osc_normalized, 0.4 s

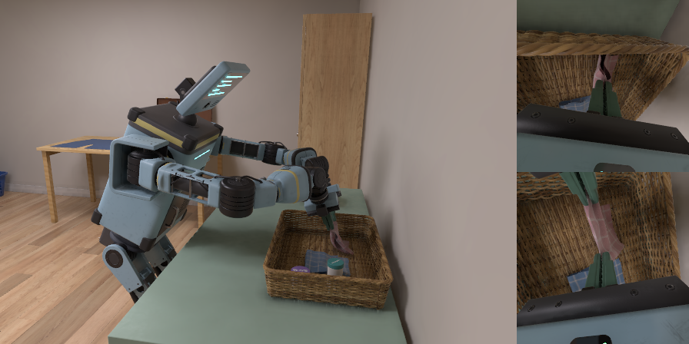R 640 -41 110, 33 27 -90, 94 -5 33, 2. L 649 60 99, 34 -26 -90, 93 -7 37, 3. Base. Camera 623 -1292 622, -18 95 -25, 98 19 1

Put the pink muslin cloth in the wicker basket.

[-0.149, -0.003, -0.131, 0.024, 0.066, 0.012, 1.00, -0.127, -0.004, -0.112, 0.093, 0.059, -0.046, 1.00, 0.000, 0.000, 0.000]
